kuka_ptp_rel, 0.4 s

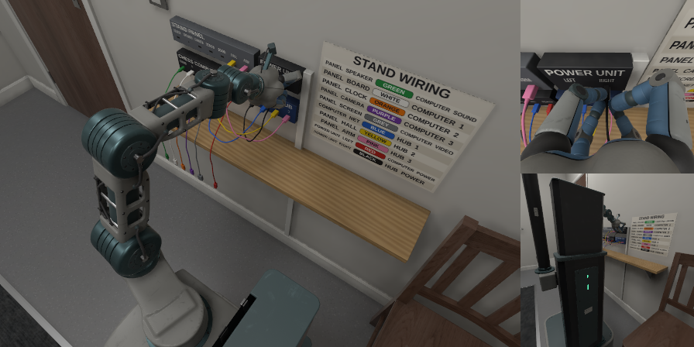R joints 16 80 10 97 -6 19 133, 193 -622 1048, 1 -81 -58, -71 40 -58, 10, tips 0 -13 157, 21 0 125, 0 15 159, -17 0 160. Torso joints 483. Base. Camera -220 66 1693, 35 -49 -80, -82 -58 0

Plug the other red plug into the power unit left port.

PTP_REL {A1 0.03, A2 -0.08, A3 0.11, A4 -0.09, A5 0.04, A6 0.01, A7 0.00}
GRIP(16.9)
SET_middle({middle_x 0.0, middle_y 3.2, middle_z -0.6})
SET_ring({ring_x -1.3, ring_y 0.0, ring_z -2.3})
SET_base({forward -0.1, left 0.0, turn_left 0.05})
